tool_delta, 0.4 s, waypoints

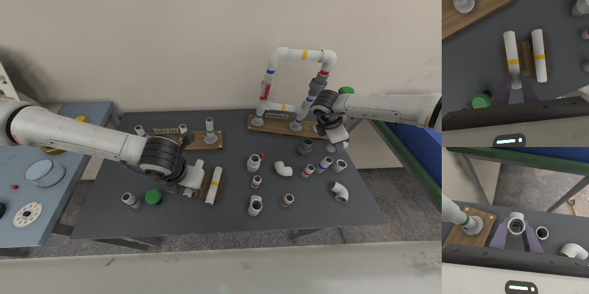R 452 516 378, 60 80 2, 2 1 -100, 33. L -103 517 209, 4 99 17, 97 0 -26, 25. Base. Head -2 54. Camera 570, 0 81 58, 100 0 0

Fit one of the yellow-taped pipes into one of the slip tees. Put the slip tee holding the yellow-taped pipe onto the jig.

R486499411531500458490 L519431451501502546475 B500500500
